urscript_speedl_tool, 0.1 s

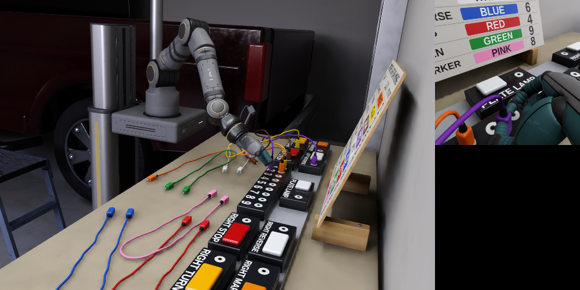R 175 362 1025, 70 70 13, 18 0 -98, 4, tips 15 27 91, 15 49 92, 6 38 52. Base. Camera 432, 2 29 96, 100 -6 0

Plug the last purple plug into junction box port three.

speedl(in_tool([0.000, 0.000, 0.000, 0.00, 0.00, 0.00]), a=5)
rq_move(255)
set_thumb([0.000, 0.000, 0.000])
set_index([0.000, 0.000, 0.000])
set_middle([0.000, 0.000, 0.000])
set_base([0.000, 0.000, 0.00])
